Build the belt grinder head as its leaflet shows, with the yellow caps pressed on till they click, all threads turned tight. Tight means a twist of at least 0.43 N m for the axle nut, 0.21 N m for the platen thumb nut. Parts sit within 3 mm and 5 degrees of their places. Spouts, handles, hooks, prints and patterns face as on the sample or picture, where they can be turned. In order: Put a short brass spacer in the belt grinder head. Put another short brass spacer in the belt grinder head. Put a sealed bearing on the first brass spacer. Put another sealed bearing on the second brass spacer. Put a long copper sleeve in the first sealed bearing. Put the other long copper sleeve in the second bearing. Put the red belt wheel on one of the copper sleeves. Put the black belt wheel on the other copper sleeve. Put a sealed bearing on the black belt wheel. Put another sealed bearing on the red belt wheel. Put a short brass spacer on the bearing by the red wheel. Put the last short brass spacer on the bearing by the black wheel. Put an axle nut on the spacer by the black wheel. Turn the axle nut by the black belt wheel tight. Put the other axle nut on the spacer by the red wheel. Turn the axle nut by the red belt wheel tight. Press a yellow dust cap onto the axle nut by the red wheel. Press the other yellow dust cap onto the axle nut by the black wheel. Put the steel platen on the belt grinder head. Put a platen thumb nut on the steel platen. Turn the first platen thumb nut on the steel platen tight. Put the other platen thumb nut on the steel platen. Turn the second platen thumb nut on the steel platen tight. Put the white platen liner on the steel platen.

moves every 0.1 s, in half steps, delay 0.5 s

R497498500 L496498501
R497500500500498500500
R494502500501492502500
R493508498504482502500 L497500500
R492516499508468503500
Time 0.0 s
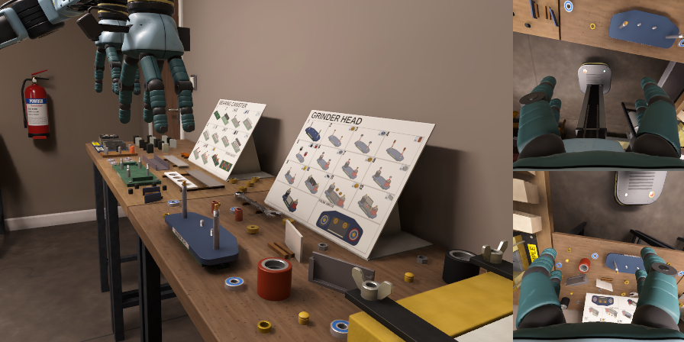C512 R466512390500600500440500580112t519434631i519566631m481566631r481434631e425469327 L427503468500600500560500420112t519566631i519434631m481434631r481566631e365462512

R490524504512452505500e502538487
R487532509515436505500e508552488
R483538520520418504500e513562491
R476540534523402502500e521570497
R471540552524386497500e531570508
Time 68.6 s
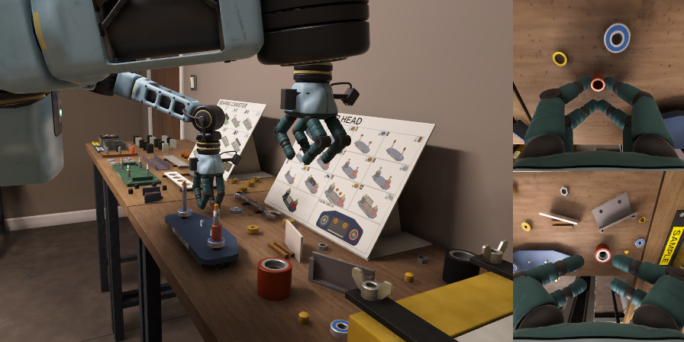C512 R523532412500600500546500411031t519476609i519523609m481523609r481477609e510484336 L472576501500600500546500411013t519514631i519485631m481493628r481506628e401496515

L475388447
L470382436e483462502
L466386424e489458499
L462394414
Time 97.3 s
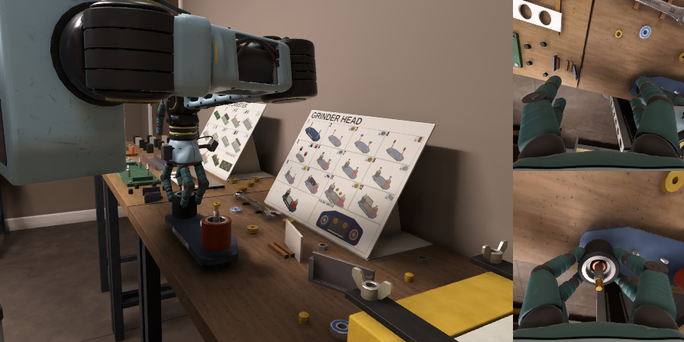C512 R462564469500600500568500427035t520475629i519526630m481526630r481474630e513495414 L450532514500600500567500426111t519564632i519437632m481437632r481563632e374484517

R500510497t500496500i500504500m500504500r500496500 Lt500490499i500510499m500511499r500490499
R500500497t500491501i500509500m500509500r500491500 Lt500489498i500511499m500511499r500489499
R499492496t499488501i500511500m500510500r500489500 Lt500489494i500511495m500511494r500489495
R499490496t499492502i500508501m500508501 L502502493t500486486i500512488m500513487r500488488
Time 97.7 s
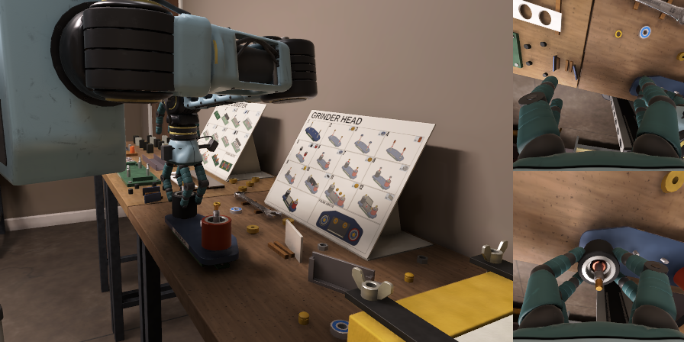C512 R462564469500600500568500427036t520475629i519527630m481527630r481474630e513495414 L450532514500600500567500426098t519557632i519442632m481442632r481558632e374484517

R499490496m500504501r500496501 L509510492t500484483i500517482m500517482r500483482
R500482497t499500501i500501501m500501501 L521524490t500487486i500515485m500514485r500486485
R502466499t499500500i500499500 L534538487t500491490i500511488m500511489r500489488
R503438497i500499500m500499500 L544552480t500498498i500506495m500505496r500494495
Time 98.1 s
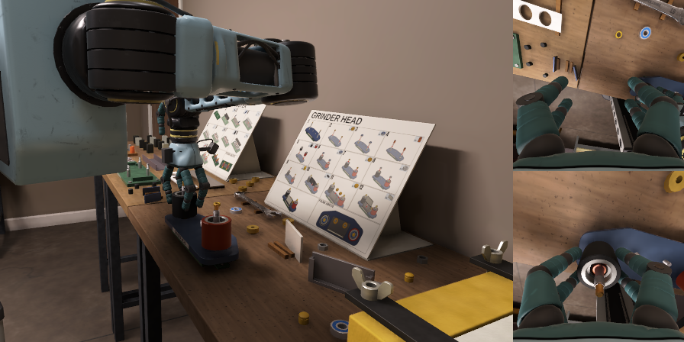C512 R462565470500600500568500427052t520466630i519535631m481535630r481466630e513496414 L450532514500600500567500426073t519544629i519454630m481455630r481545630e374484517

R505408493 L553560478t500495497i500509496m500509496r500491496e552508508
R519396479 L557566474t500497498i500502498m500501498r500498498e563508506
R541404456 L560568474t500498498i500501498m500501498r500499498
R569424433 L561570473t500498498i500503497m500503497r500497497
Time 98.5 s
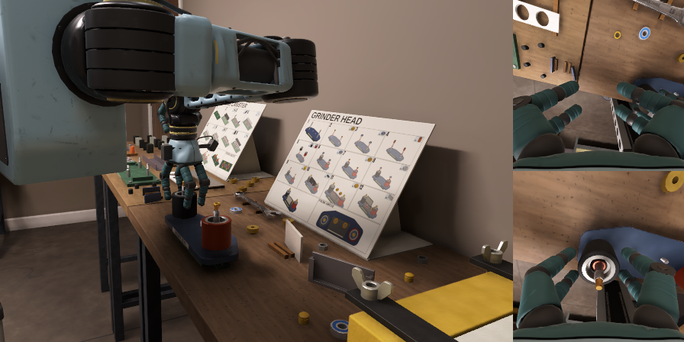C512 R462562470500600501568501427060t519462631i519539631m481539631r481461631e513494414 L453535513500600500567500426040t519527612i519472614m481472613r481529614e377485517

R587446417 L563570475t500501500i500500499m500500499r500500499
R596462406 L561572473t500501500
R599468403 L561570473500498497500t500501500
R599472403 L560570474
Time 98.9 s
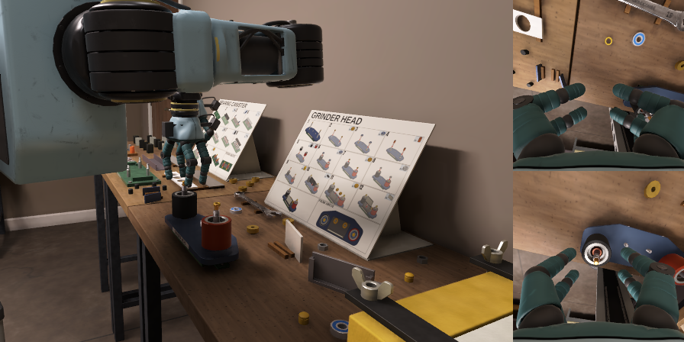C512 R464547467500600501568501427060t519462631i519538631m481538631r481462631e516487410 L462545510499600500567500426031t519523609i519476610m481476610r481524610e386486519

R599472403 L560570474
R599472403e535494369 L558570476
R599474403e523494368 L555566478
R588476413 L547554481
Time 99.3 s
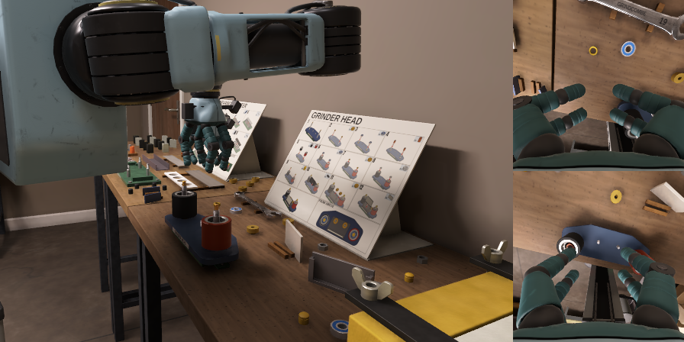C512 R479539454500600502568501427060t519462631i519538631m481538631r481462631e528484394 L472557506499600500568500426031t519524609i519477609m481477609r481523609e397490518

R570482428 L537542484
R547486451 L522528489
R525492473
hold
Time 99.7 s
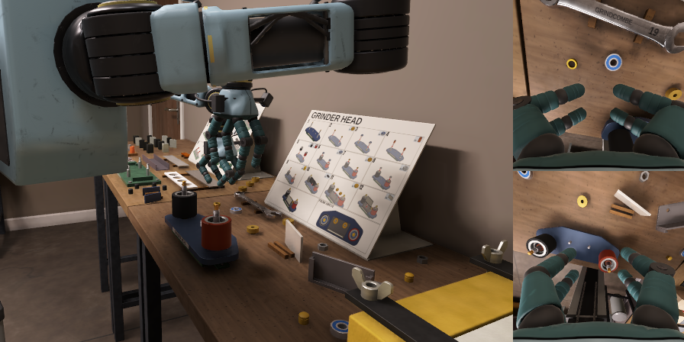C512 R496534439500600502568501427060t519462631i519538631m481538631r481462631e535483372 L482569503500600500568500427031t519524609i519477609m481476609r481524609e409495516

hold
hold
hold
hold
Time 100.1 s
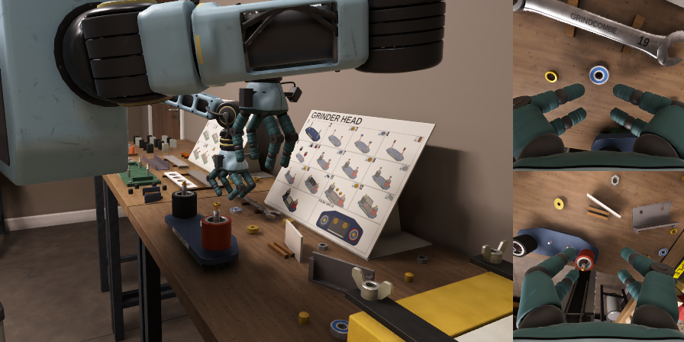C512 R505532429499600501568501427060t519462631i519538631m481538631r481462631e536484359 L487574501500600500568500427031t519524609i519477609m481476609r481524609e414498514

hold
R497500500
R496500501
hold
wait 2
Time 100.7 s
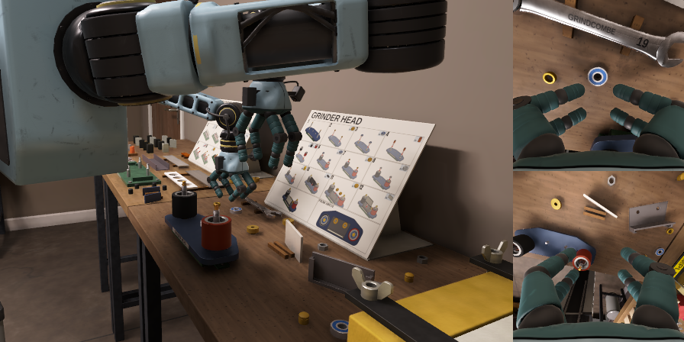C512 R506532429500600500568500427060t519462631i519538631m481538631r481462631e536484359 L487575501500600500568500427031t519524609i519477609m481476609r481524609e414498514

L497512500
L497526500
L497538500
L497542500
L497536500
L497526500
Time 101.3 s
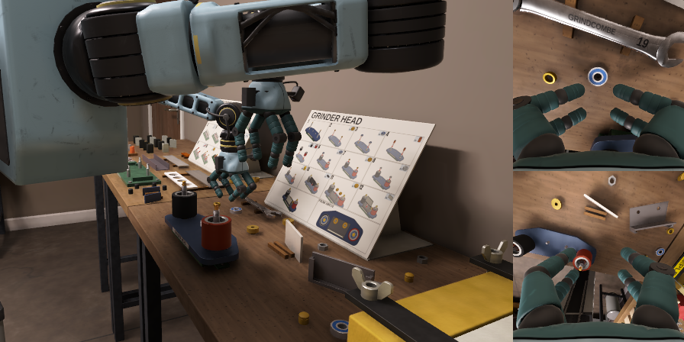C512 R505532429500600500568500427060t519462631i519538631m481538631r481462631e536484359 L487575501500600500568500427031t519524609i519477609m481476609r481524609e414498514

L497514500500500500500
hold
hold
L499500498
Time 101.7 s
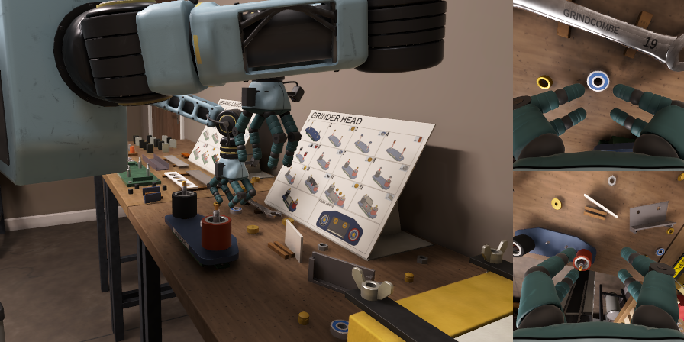C512 R505532429500600500568500427060t519462631i519538631m481538631r481462631e536484359 L487581501500600500568500427031t519524609i519477609m481476609r481524609e415501513

hold
hold
Lt500489500i500511500m500511500r500489500
Lt500499500i500502499m500502499r500498499
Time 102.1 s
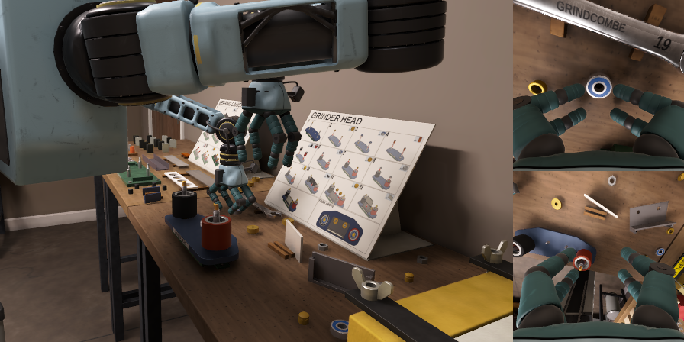C512 R505532429500600500568500427060t519462631i519538631m481538631r481462631e536484359 L486583501500600500568500427031t519524609i519477609m481476609r481524609e415502513

Lt500497500i500504500m500504500r500496500
Lt500501500i500499500m500505500r500495500
Lm500505500r500495500
Lm500505500r500495500
Li500501500m500500499r500500499
Lt500498499i500504498m500501498r500498498
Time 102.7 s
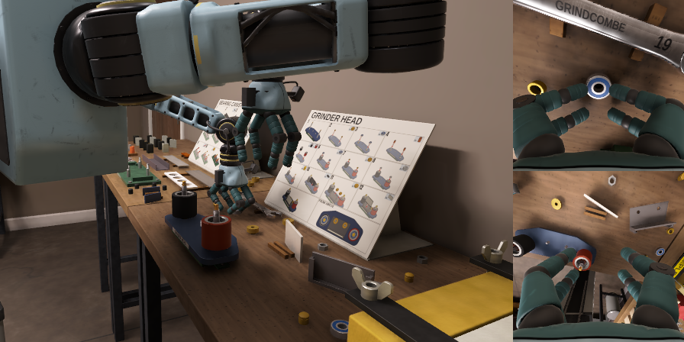C512 R505532429500600500568501427060t519462631i519538631m481538631r481462631e536484359 L487583501500600500568500427022t519519609i519481609m481481609r481519609e415502513

Lt500497499i500505498m500502498
L499496498r500497499
L499492498t500497499i500504498m500503499r500498499
L499484498i500505498m500503499r500497499
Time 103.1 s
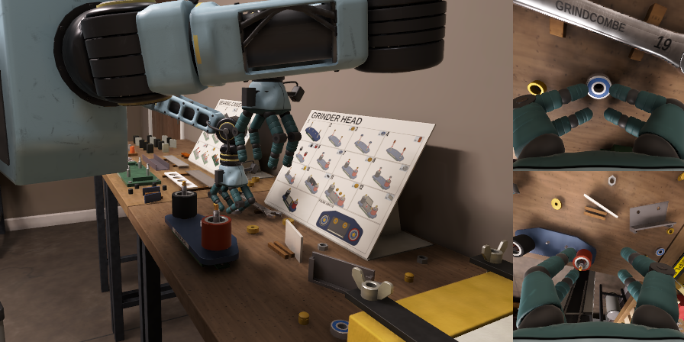C512 R505532429500600500568501427060t519462631i519538631m481538631r481462631e536484359 L487583501500600500568500427023t519520609i519481609m481486609r481514609e415502513

L497474497t500496498i500506497m500503499r500497499
L496462495t500495498i500507497m500503499r500497499
L490442488
L478418477i500508496m500502499r500498499e481456511
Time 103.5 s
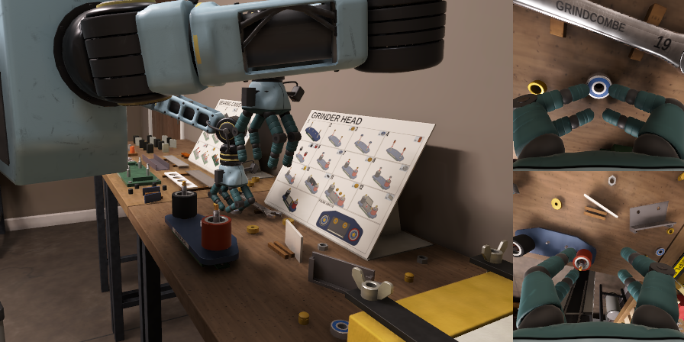C512 R505532429500600500568500427060t519462631i519538631m481538631r481462631e536484359 L487583501500600500568500427020t519519609i519482608m481487607r481512607e415502513

L466400461
L454392447
L446392435
L441396429
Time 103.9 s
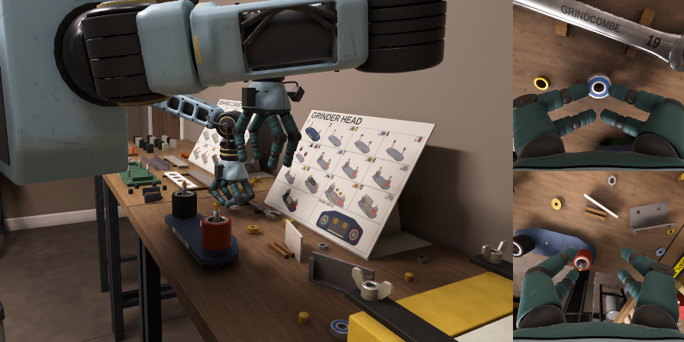C512 R505532429500600500568501427060t519462631i519538631m481538631r481462631e536484359 L486578500500600500568500427020t519518609i519482609m481490606r481510606e414500514

L436406423
L428420414
L421444407500500503500
L418470402
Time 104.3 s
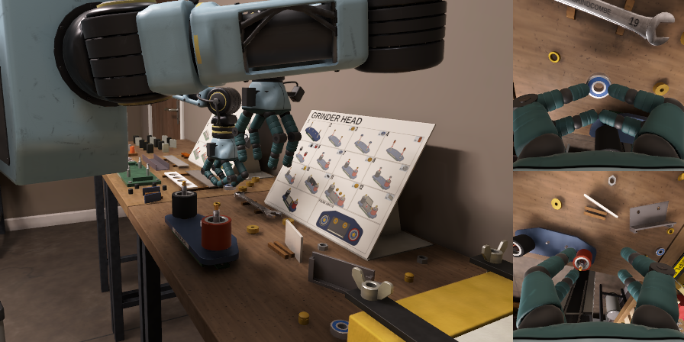C512 R505532429500600500568501427060t519462631i519538631m481538631r481462631e536484359 L480561493501600500568499427020t519518609i519482609m481491605r481508606e408491516

L424494410e494488500
L441514429
L461522455
hold
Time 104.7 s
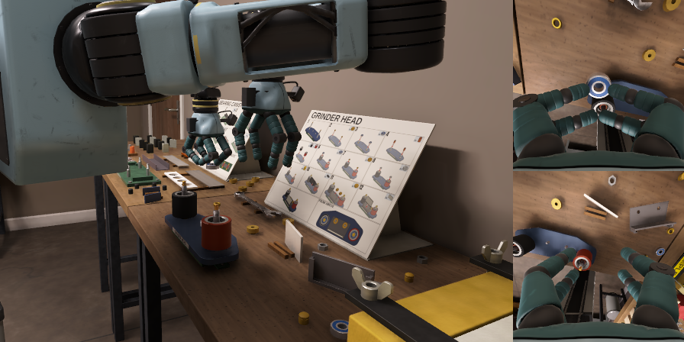C512 R505532429500600500568501427060t519462631i519538631m481538631r481462631e536484359 L470547480501600500568500427020t519518609i519482609m481491605r481508606e403485517

L491508489
L496502495
hold
hold
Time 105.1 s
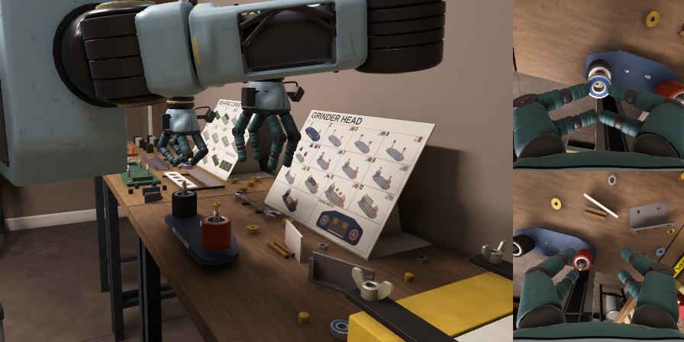C512 R505532429500600500568501427060t519462631i519538631m481538631r481462631e536484359 L460548467500600501568500427020t519518609i519482609m481492605r481508606e402484517

L499512498
L500524500
L500530500
L499530498
L499528498
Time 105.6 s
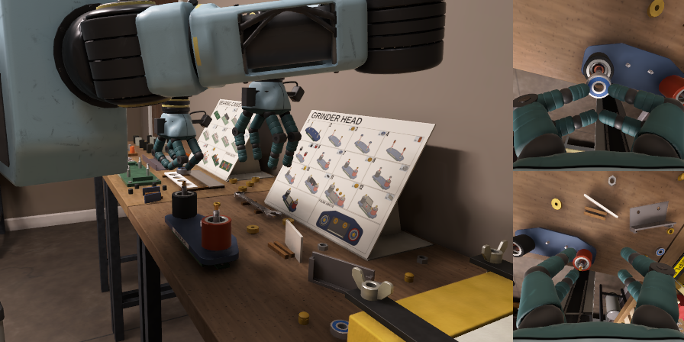C512 R505532429500600500568500427060t519462631i519538631m481538631r481462631e536484359 L459549466500600500568500427020t519518609i519482609m481492605r481508606e402485517

L497528497
L499528498
L499528498
L499528498
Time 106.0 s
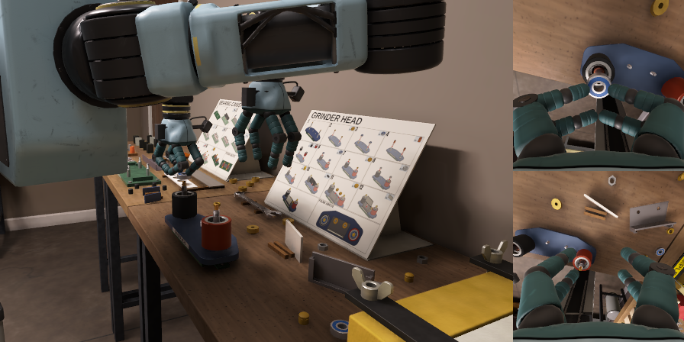C512 R505532429500600500568500427060t519462631i519538631m481538631r481462631e536484359 L459553466500600500568500427020t519518609i519482609m481492605r481508606e403487517

L499524498499500498500
L499516498
hold
hold
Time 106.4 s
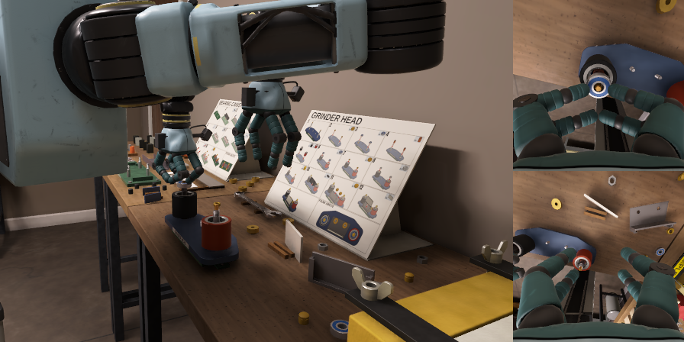C512 R505532429500600500568500427060t519462631i519538631m481538631r481462631e536484359 L459558466500600500568500427020t519518609i519482609m481492605r481508606e404489517

L499502498
hold
hold
Lt500498499i500504498
